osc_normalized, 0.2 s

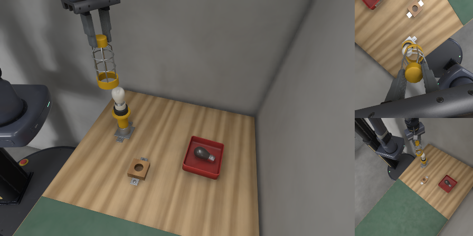R 481 -83 371, 0 -1 -100, -67 -74 1, 30. Camera 614 -573 604, 10 69 -72, 99 -7 7

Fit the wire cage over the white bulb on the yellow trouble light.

[0.064, 0.087, -0.055, -0.002, 0.005, 0.447, 1.00]
